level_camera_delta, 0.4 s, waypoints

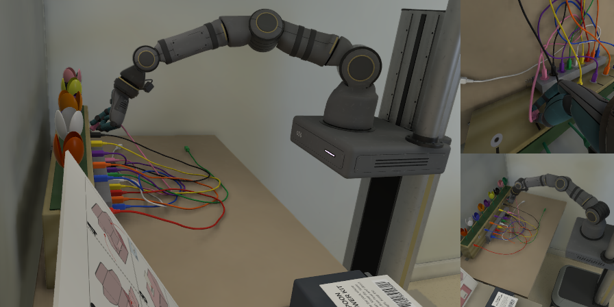R -314 314 1019, -77 57 28, 21 64 -74, 0, tips -3 36 101, 14 41 104, 5 38 53. Base. Camera 413, 3 33 94, 100 -10 0

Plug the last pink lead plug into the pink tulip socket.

R510500504500499500500t516505501i501498498m500499501 B500500500
